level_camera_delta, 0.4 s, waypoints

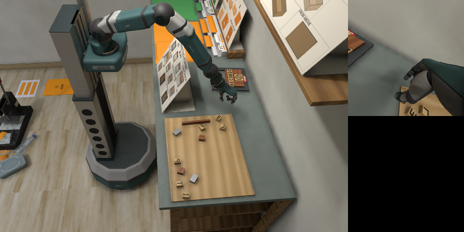R 300 1087 1004, 1 100 4, 95 0 -31, 25, tips 16 19 125, 15 74 125, 6 44 75. Base. Camera 1172, 0 77 63, 100 0 0

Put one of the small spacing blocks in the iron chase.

R500500499501500500499t500500500i499501500m500500499 B500500391
